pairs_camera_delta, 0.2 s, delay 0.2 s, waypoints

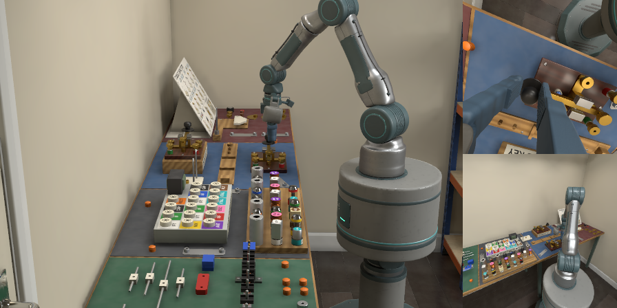R 155 -62 2643, 0 95 32, 4 32 -95, 31. Base. Camera 1626, -1 -95 -32

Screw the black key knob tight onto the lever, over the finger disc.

position x=-20 y=+5 z=-14 rotation rx=+0.0 ry=-0.1 rz=-0.1 grip=+1 | base forward=+0 left=+0 turn_left=-0.1
